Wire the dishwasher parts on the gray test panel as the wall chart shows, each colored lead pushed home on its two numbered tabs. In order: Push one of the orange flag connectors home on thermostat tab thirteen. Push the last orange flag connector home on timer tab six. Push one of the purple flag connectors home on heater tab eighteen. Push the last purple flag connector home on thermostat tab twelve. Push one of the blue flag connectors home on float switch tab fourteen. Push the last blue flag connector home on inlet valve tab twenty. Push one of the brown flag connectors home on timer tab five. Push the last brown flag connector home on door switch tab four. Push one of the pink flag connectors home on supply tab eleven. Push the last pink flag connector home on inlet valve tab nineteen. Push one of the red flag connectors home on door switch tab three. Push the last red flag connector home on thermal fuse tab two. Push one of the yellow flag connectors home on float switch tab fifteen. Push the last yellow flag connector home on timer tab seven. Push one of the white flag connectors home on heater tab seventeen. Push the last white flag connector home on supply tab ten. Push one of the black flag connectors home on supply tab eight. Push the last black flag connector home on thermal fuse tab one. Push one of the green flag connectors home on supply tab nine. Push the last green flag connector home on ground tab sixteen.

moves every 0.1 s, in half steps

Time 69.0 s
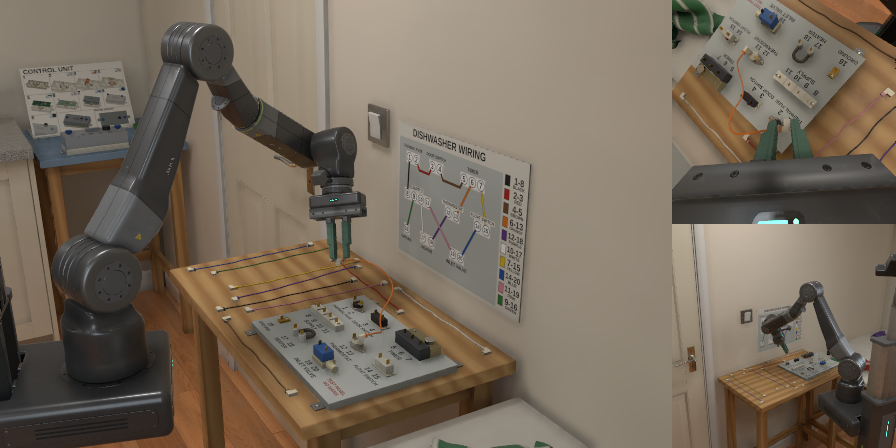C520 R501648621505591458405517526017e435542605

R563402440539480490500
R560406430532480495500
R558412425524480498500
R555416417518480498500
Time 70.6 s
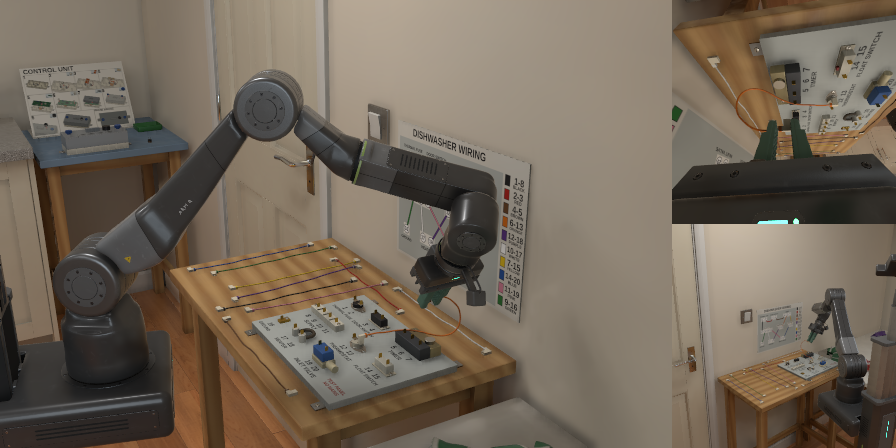C520 R539652572477582553410503457017e473560559

R471556509517492511500
R488540503
R496520500
R498506500
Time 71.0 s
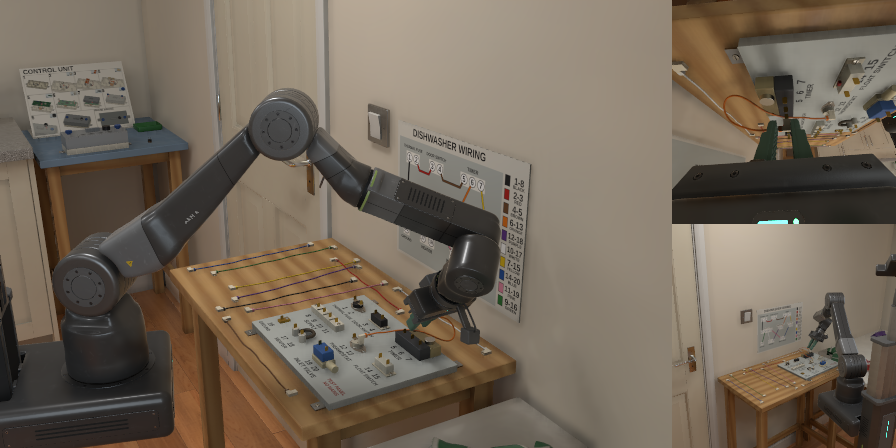C520 R534664573469573561412502453017e478566557

hold
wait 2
R498498502
R496498504
hold
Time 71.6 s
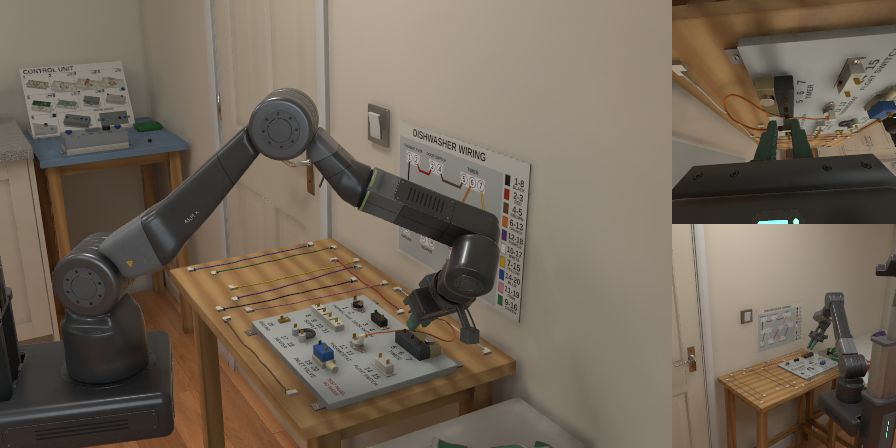C520 R534664573469573560412502453017e478566558

hold
hold
R498506502500498500500
R498514502
R500516502500498502500
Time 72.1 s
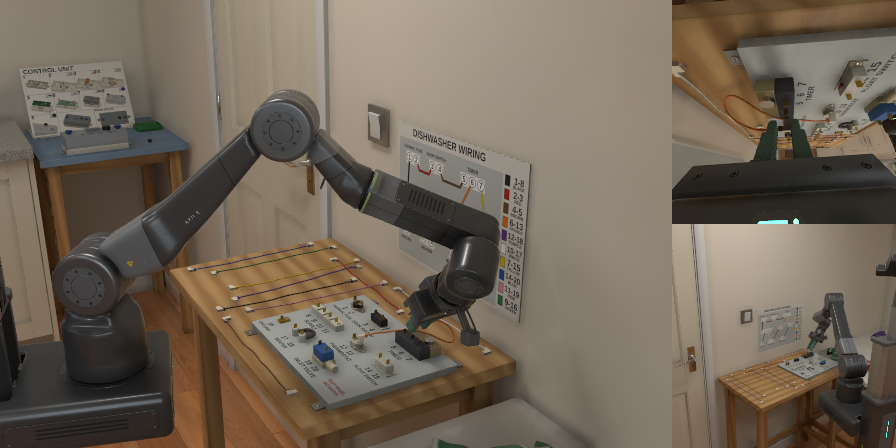C520 R534665573469573560412502452017e479567558

R498512500
R498510500
R498510502
R498510502
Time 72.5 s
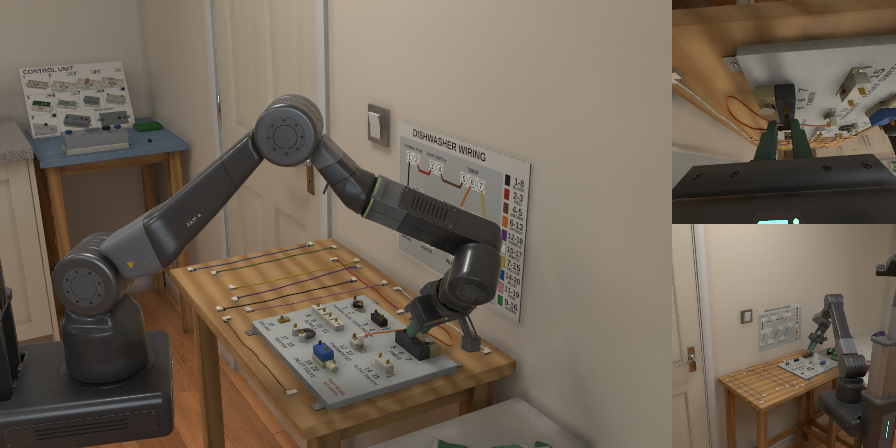C520 R534667573468573560413501452017e480569558

hold
hold
hold
R498504502
R498500502500502498510
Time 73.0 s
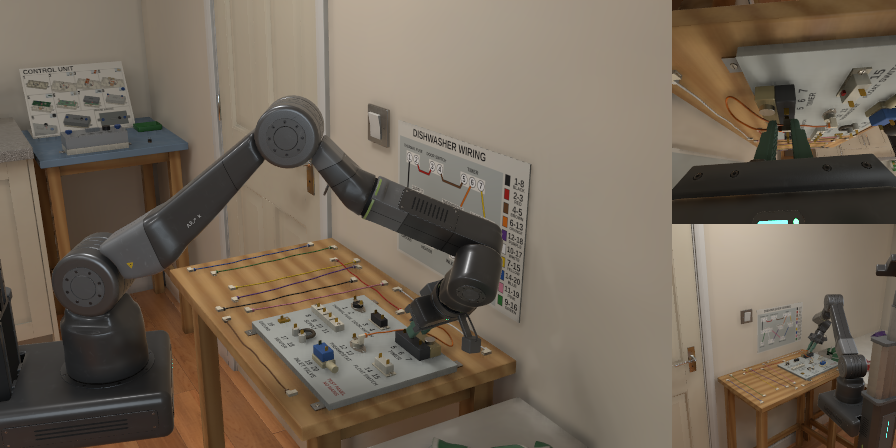C520 R534668573467573561413501452017e480569558

R498500502500502498509
hold
hold
hold
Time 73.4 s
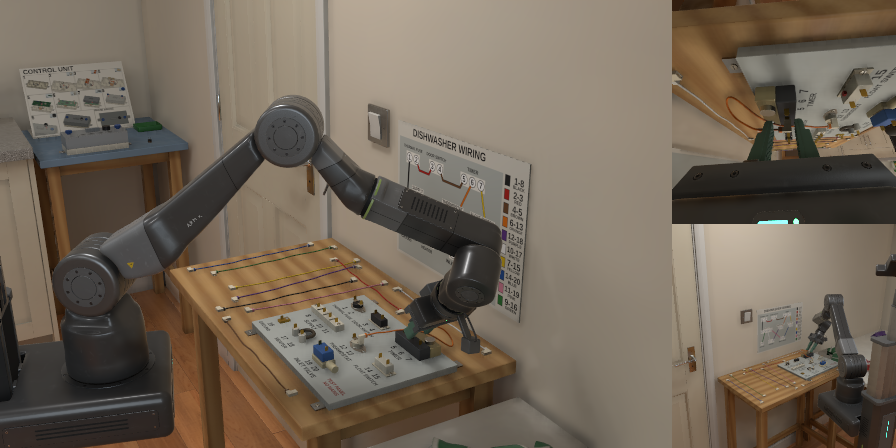C520 R534668574468573561412501452027e480569558

hold
R498498500496500498500
R498494500483500489500
R496488502468500483500
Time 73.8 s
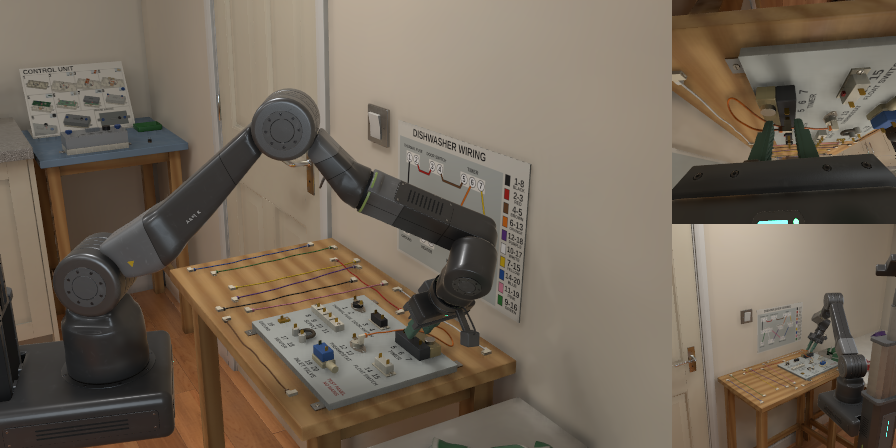C520 R534667573472579554412502452026e478566559

R495484507458500478500
R499486506452500474500
R505492508445502473500
R509498511443502473500
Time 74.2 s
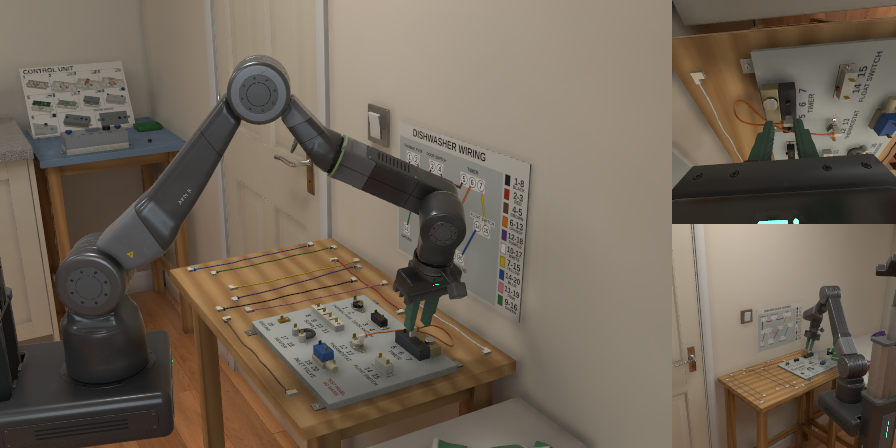C520 R535665575489597521412500453026e467554570

R509500513454502476500
R509502509466502481500
R504506504481500490500
R500510502492500497500
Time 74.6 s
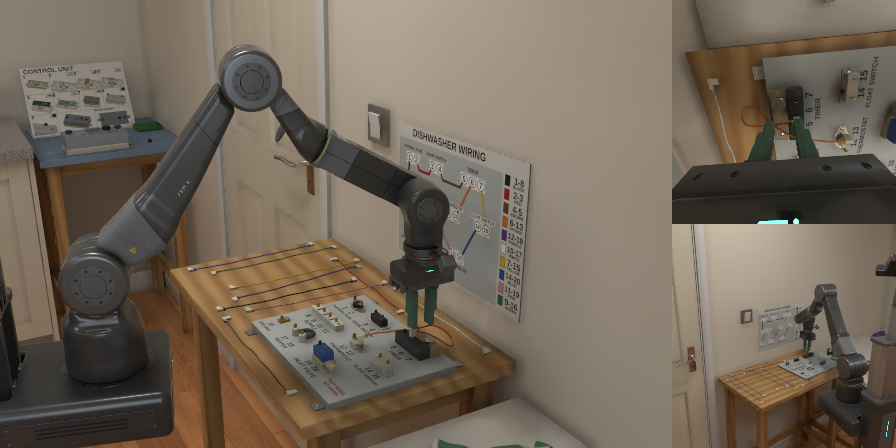C520 R537666576500600500412500453026e463551578

R498512498
R498516500
R498520500
R498524500
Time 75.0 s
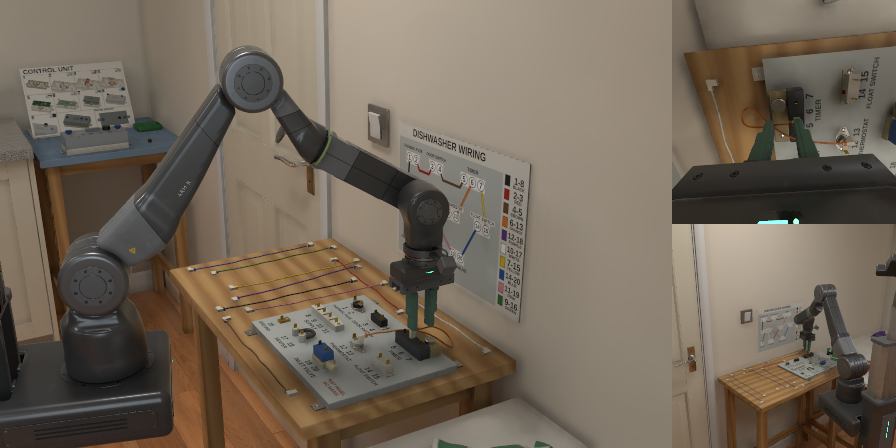C520 R537667576500600499412500453026e463552579

R498522500
hold
hold
R496496500
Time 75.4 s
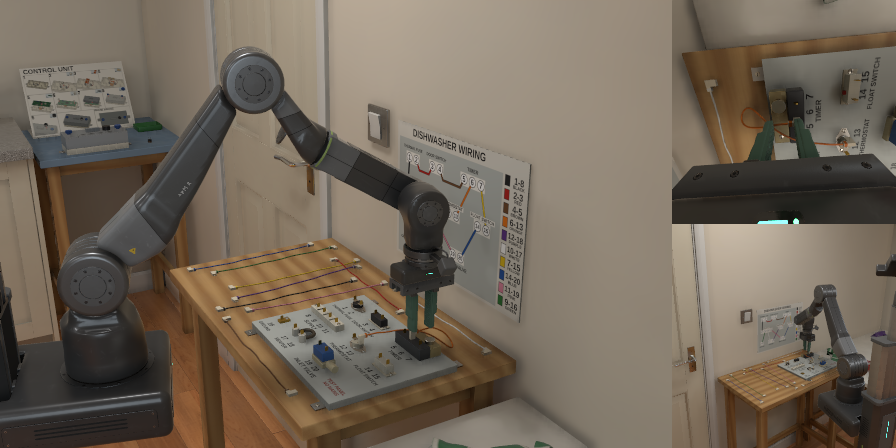C520 R537667576500600499412499453026e464552579

R490476505
R462468523498500496500
R430474544495500494500
R405488561492498495500
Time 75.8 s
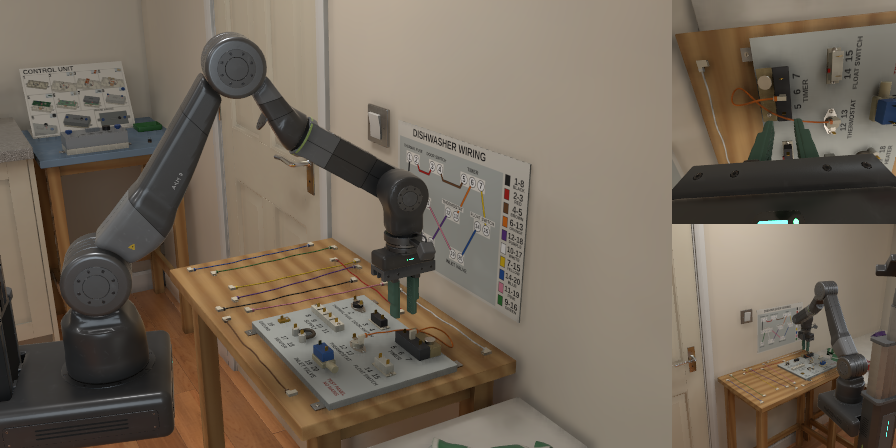C520 R529663581502600497412500453026e456546581

R396500568490498495500
R392502570490500495500
R390502570490500495500
R390502572487498493500
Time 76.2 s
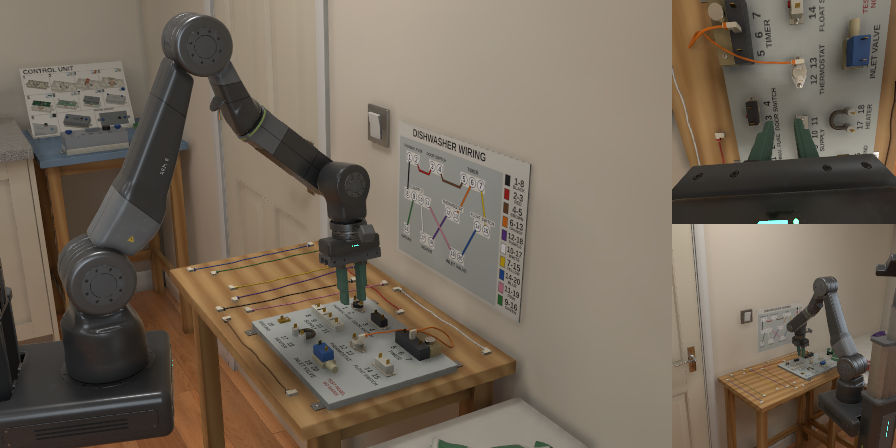C520 R506663596506599489412500452026e440538589

R390502572485496493500
R392502572483496491500
R392502572479494488500
R392506574475494486500
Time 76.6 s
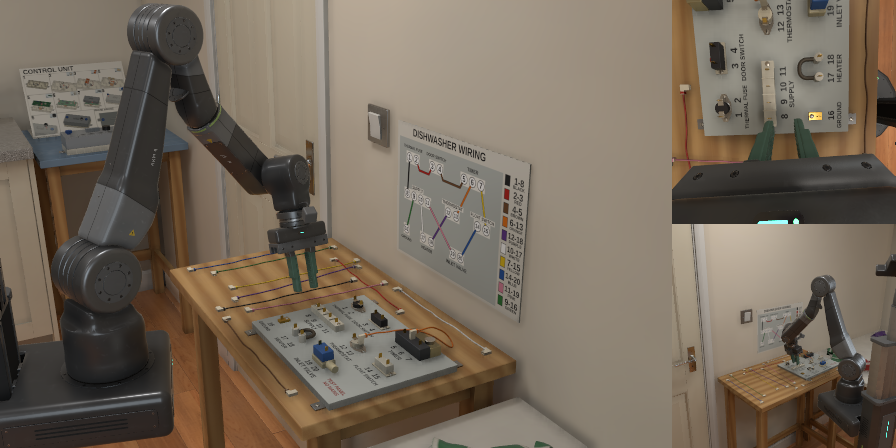C520 R479664614516595474414500449026e425535598

R394510574473496484500
R396512573470498483500
R396514575468498481500
R398516575466500481500
